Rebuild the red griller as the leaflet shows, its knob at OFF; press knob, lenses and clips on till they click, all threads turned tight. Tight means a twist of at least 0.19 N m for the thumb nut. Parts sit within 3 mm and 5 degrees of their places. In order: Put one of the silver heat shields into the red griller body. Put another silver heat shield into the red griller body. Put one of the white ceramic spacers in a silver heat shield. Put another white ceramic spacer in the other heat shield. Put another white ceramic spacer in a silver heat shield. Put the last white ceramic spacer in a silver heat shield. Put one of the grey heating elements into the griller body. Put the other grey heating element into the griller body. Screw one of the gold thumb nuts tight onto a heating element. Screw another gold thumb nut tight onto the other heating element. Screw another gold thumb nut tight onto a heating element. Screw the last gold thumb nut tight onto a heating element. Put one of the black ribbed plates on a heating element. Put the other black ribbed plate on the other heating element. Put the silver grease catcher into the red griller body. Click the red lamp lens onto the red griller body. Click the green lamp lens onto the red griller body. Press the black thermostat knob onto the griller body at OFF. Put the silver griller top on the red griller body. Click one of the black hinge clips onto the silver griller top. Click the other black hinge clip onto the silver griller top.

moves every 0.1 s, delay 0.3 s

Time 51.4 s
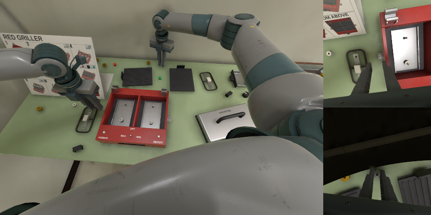C561 R502646406500600500590500457016e571564356 L427627314501600500600499492030e355541273

hold
hold
hold
R500499498 L502499499
hold
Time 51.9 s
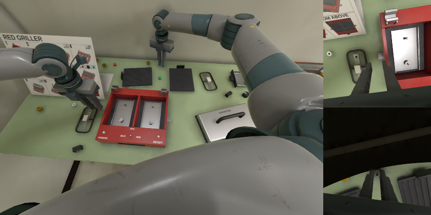C561 R502646406500600500590500457016e570564356 L426627314500600500600500492030e355541273

hold
R500499499
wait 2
R500490495 L479502507
R499482489 L457505515
R497474474 L441507519
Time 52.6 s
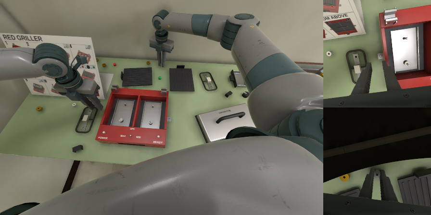C561 R501646405500600500590500457016e570564356 L427627314500600500600500492030e355541273

R494473459 L439507520e485504474
R493475448 L440508520e488503478
R492478443 L442508520e492503484
R493482440 L447510518
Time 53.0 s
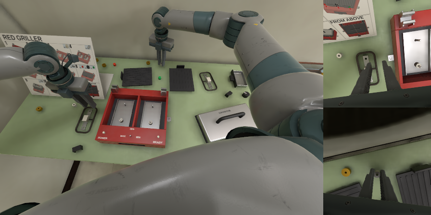C561 R501641402500600501590500457016e573562356 L414628319500600500600500492030e350542266

R492483439 L455511516501500501503
R492482438 L469512511
R492482438 L482511506
R492482438 L492507502
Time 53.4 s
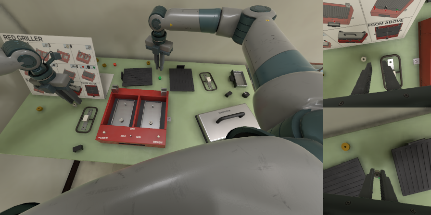C561 R498633383500600502590501457016e579558355 L393632326501600499600499492030e346543259

R493483439
R492483439e486494503
R492484439e484492504
R492487441
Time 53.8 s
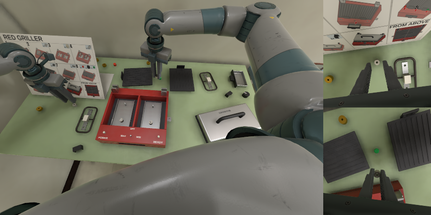C561 R495627361500600501590501457016e580556355 L385636330500600500600500492033e345546257

R493492445
R494502454
R496513465
R498524478
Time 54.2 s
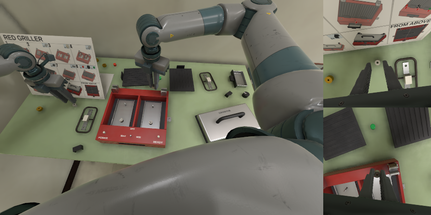C561 R492621339500600501590501457016e575554357 L384637330500600500600500492033e345546257

R500528489
R501526496
R501519499
R501511499
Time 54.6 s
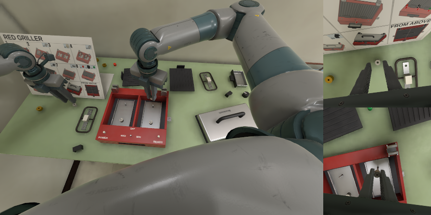C561 R490625326500600501590500457016e568557358 L385636330500600500600500492033e346546257

hold
hold
hold
hold
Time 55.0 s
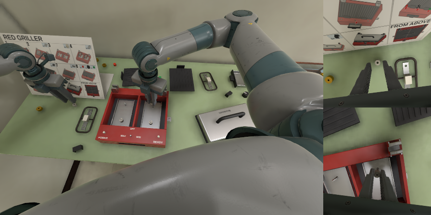C561 R489633325500600500590500457016e568563357 L385636330500600500600500492033e345546257

hold
R502499500
hold
hold
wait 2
